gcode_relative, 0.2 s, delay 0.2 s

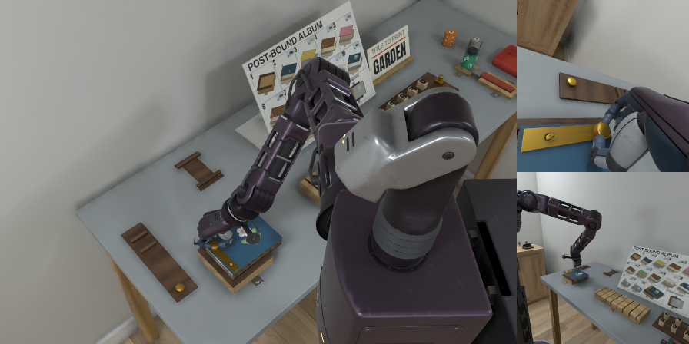R 307 -333 859, 0 0 -100, 100 1 0, 7, tips 14 25 90, 15 52 91, 6 37 53, -9 35 47, -18 35 43. Base. Camera 214 313 1895, -1 -64 -77, -100 2 0

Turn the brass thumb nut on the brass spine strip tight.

G91 G1 X0.1 Y-0.2 Z-0.4 A0.0 B0.0 C-0.4 S6.8
M100 (thumb) -1.4 -5.2 1.7
M100 (index) -1.0 5.4 2.1
